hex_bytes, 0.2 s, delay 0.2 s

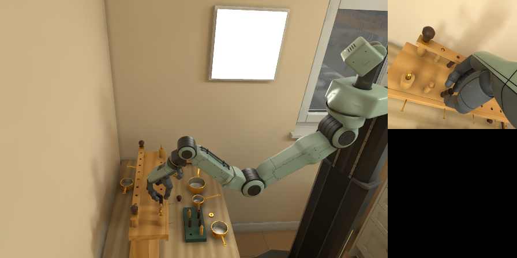R -90 840 868, 13 99 -3, -98 13 17, 16, tips 19 39 148, 32 74 150, 8 75 149, -14 52 67. Base. Camera 1147, 3 51 86, 100 -5 0

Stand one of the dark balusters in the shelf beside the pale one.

7FE7F1799800800800E6F80C82A80C7FD7AF8008007DE80D8007F0853800800800
